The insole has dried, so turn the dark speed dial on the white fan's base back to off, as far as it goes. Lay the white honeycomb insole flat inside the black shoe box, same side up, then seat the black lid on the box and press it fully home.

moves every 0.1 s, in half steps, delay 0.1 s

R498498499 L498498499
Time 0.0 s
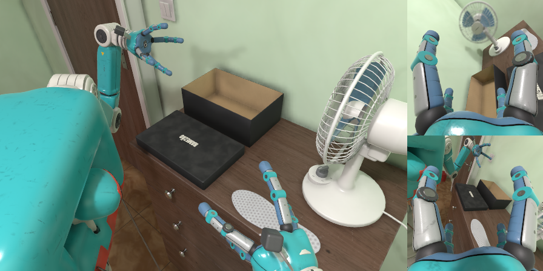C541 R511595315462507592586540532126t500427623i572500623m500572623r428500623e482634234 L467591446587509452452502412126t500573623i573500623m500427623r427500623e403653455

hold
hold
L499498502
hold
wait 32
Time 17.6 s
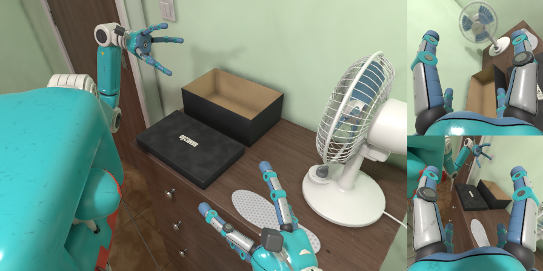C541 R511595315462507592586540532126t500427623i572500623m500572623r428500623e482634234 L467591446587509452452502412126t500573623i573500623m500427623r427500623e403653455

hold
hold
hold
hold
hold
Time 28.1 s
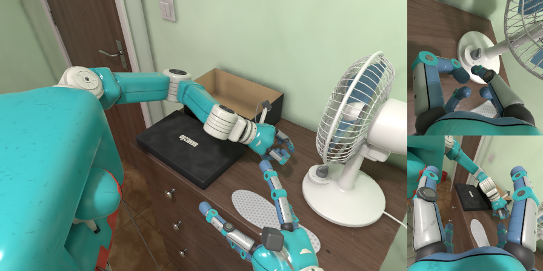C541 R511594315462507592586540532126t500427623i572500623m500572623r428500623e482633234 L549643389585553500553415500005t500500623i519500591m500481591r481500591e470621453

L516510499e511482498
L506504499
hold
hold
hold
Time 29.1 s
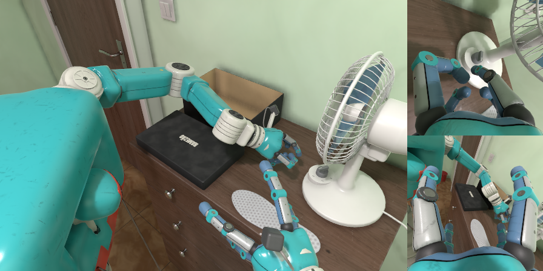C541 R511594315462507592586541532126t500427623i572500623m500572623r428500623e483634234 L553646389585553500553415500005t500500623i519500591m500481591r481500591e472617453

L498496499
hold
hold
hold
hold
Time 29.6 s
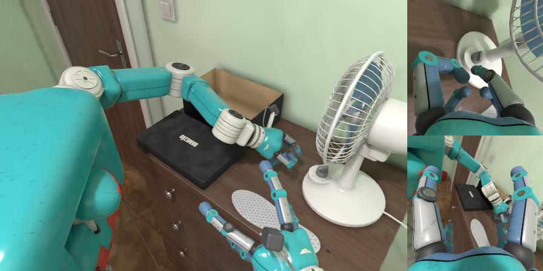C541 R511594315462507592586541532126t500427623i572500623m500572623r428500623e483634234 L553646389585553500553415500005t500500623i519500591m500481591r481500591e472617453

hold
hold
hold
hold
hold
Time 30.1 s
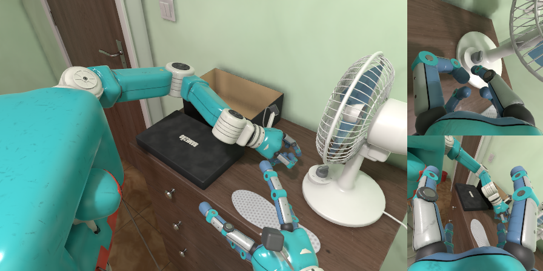C541 R511594315462507592586541532126t500427623i572500623m500572623r428500623e483634234 L553646389585553500553415500005t500500623i519500591m500481591r481500591e472617453

hold
hold
hold
hold
hold
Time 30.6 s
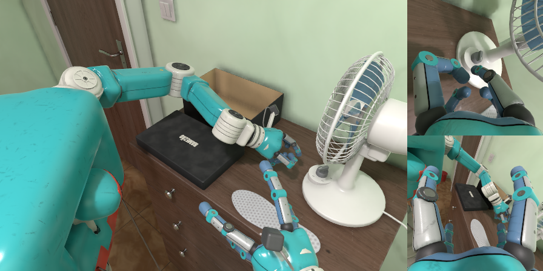C541 R511594315462507592586541532126t500427623i572500623m500572623r428500623e483634234 L553646389585553500553415500005t500500623i519500591m500481591r481500591e472617453

hold
hold
hold
hold
hold
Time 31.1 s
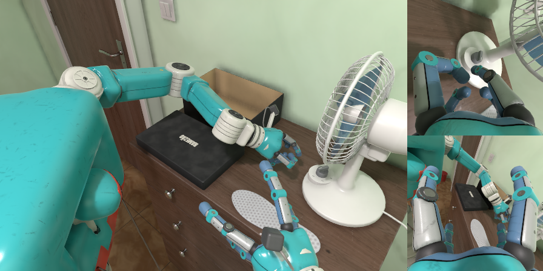C541 R511594315462507592586541532126t500427623i572500623m500572623r428500623e483634234 L553646389585553500553415500005t500500623i519500591m500481591r481500591e472617453

hold
hold
hold
hold
hold
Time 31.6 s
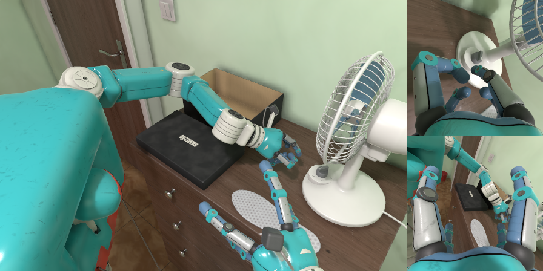C541 R511594315462507592586541532126t500427623i572500623m500572623r428500623e483634234 L553646389585553500553415500005t500500623i519500591m500481591r481500591e472617453

hold
hold
hold
hold
hold
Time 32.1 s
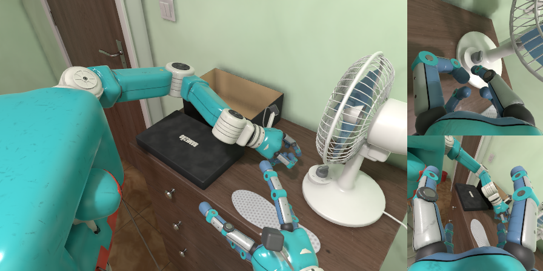C541 R511594315462507592586541532126t500427623i572500623m500572623r428500623e483634234 L553646389585553500553415500005t500500623i519500591m500481591r481500591e472617453

hold
hold
hold
hold
hold
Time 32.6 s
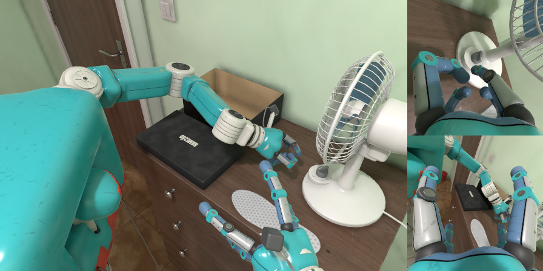C541 R511594315462507592586541532126t500427623i572500623m500572623r428500623e483634234 L553646389585553500553415500005t500500623i519500591m500481591r481500591e472617453

hold
hold
hold
hold
hold
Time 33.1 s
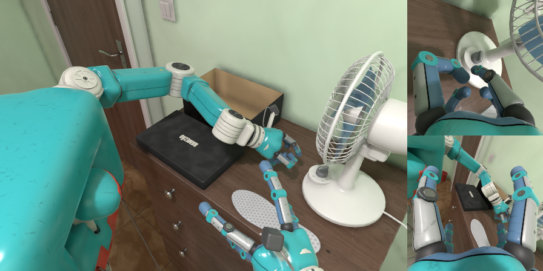C541 R511594315462507592586541532126t500427623i572500623m500572623r428500623e483634234 L553646389585553500553415500005t500500623i519500591m500481591r481500591e472617453

hold
L506500499
L516504499
L530508497
L538512496e517496481
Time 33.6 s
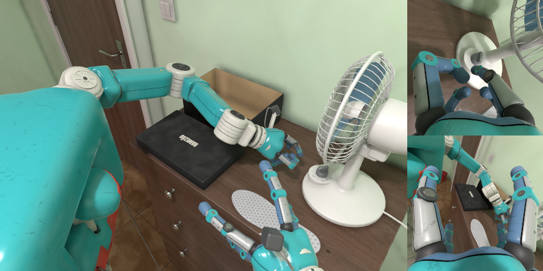C541 R511594315462507592586541532126t500427623i572500623m500572623r428500623e483634234 L555647389585553500553415500005t500500623i519500591m500481591r481500591e473617452

L544516496e520496477
L544518496e518500476
L535516497
L525508497
L514504498
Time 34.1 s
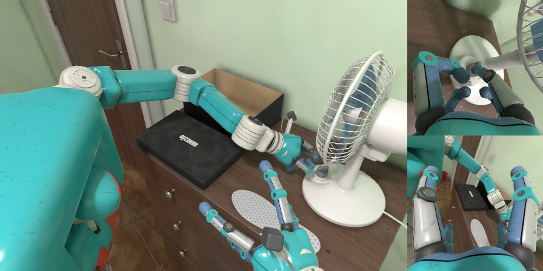C541 R511594315462507592586541532126t500427623i572500623m500572623r428500623e483633234 L566652388585553500553415500005t500500623i519500591m500481591r481500591e477617446

L506502499
hold
L500498500
hold
hold
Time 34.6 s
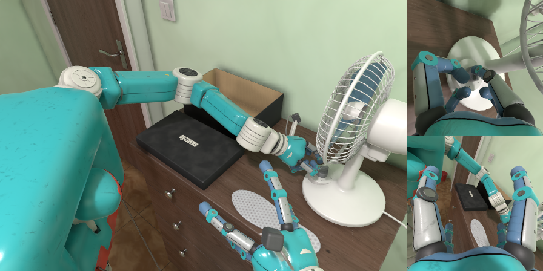C541 R511595315462507592586541532126t500427623i572500623m500572623r428500623e483634234 L568653388585553500553415500005t500500623i519500591m500481591r481500591e478618445

hold
hold
hold
hold
hold
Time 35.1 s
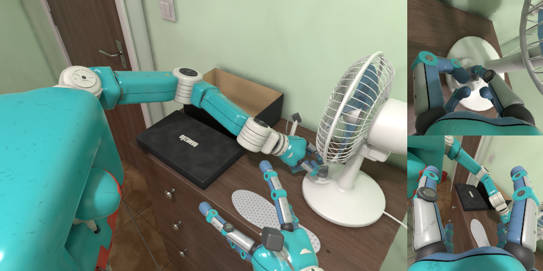C541 R511594315462507592586541532126t500427623i572500623m500572623r428500623e483634234 L568653388585553500553415500005t500500623i519500591m500481591r481500591e478618445

hold
hold
hold
hold
hold
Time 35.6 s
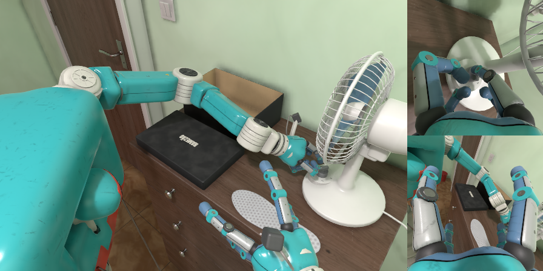C541 R511594315462507592586541532126t500427623i572500623m500572623r428500623e483634234 L568653388585553500553415500005t500500623i519500591m500481591r481500591e478618445

hold
hold
hold
hold
hold
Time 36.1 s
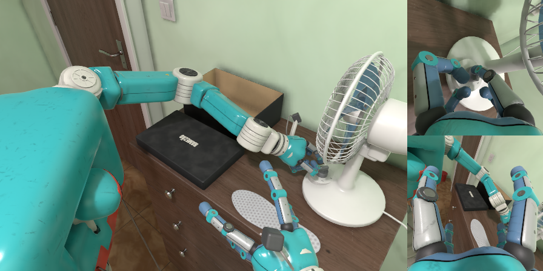C541 R511594315462507592586541532126t500427623i572500623m500572623r428500623e483634234 L568653388585553500553415500005t500500623i519500591m500481591r481500591e478618445

hold
hold
hold
hold
hold
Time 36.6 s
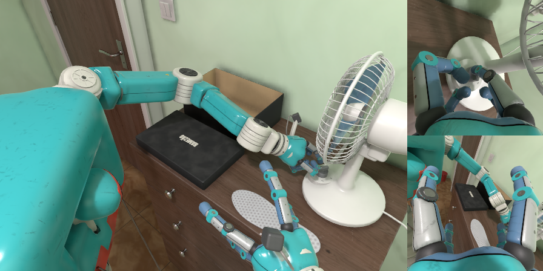C541 R511594315462507592586541532126t500427623i572500623m500572623r428500623e483634234 L568653388585553500553415500005t500500623i519500591m500481591r481500591e478618445

hold
Le503492500
L500502497e506488499
L501504496e507486498
L500506497e507486498
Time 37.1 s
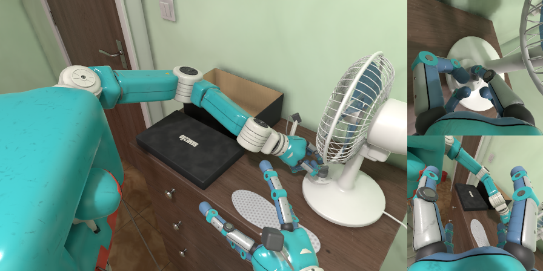C541 R511594315462507592586540532126t500427623i572500623m500572623r428500623e482633234 L568653388585553500553415500005t500500623i519500591m500481591r481500591e479616445

L500504500e506486499
L500504500e506488499
L498504499e506486499
L497504500e506484499
L499502502e504488498
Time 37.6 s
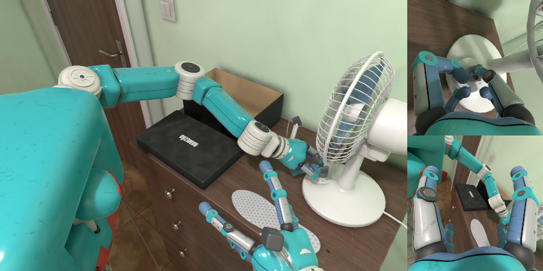C541 R511595315462507592586541532126t500427623i572500623m500572623r428500623e483634234 L569656387585553500553415500005t500500623i519500591m500481591r481500591e480613444

L499504502e504488498
L498504499e507484498
L497502500e507484498
L497504500e507482498
R497498500 L500496500e498506499
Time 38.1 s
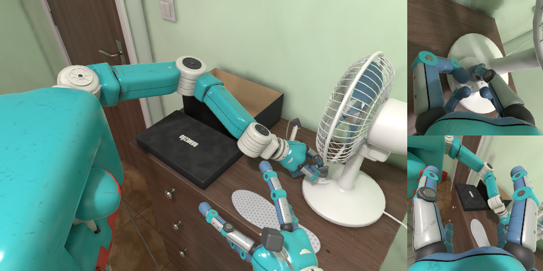C541 R511595315462507592586541532126t500427623i572500623m500572623r428500623e483634234 L569657387585553500553415500006t500501624i519500591m500481591r481500591e482609444

Le496512502
hold
Lt500499499
hold
hold
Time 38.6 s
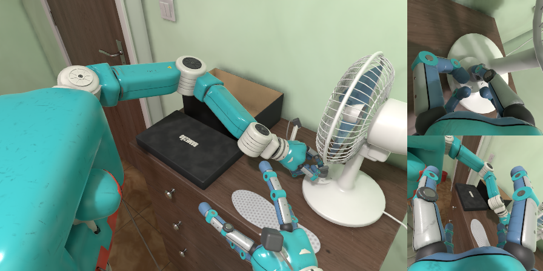C541 R511595315462507592586541532126t500427623i572500623m500572623r428500623e483634234 L569657387585553500553415500006t500500623i519500591m500481591r481500591e482609444

hold
hold
Lt500499500
hold
hold
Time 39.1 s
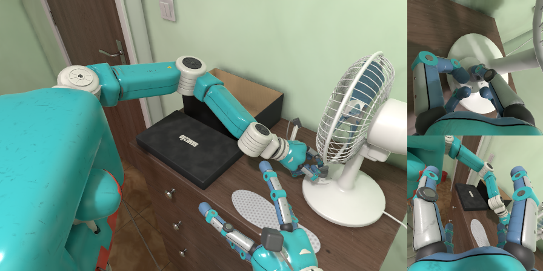C541 R511595315462507592586541532126t500427623i572500623m500572623r428500623e483634234 L569657387585553500553415500006t500500623i519500591m500481591r481500591e482609444

hold
hold
hold
hold
hold
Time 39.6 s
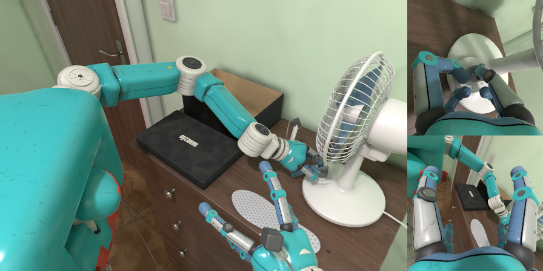C541 R511595315462507592586541532126t500427623i572500623m500572623r428500623e483634234 L569657387585553500553415500006t500500623i519500591m500481591r481500591e482609444

hold
Lt500499499
hold
hold
hold
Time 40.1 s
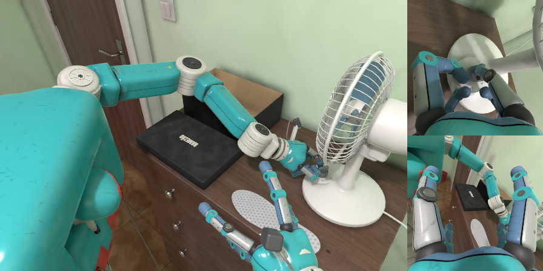C541 R511595315462507592586541532126t500427623i572500623m500572623r428500623e483634234 L569657387585553500553415500006t500500623i519500591m500481591r481500591e482609444

hold
hold
hold
hold
L491496498e502490501
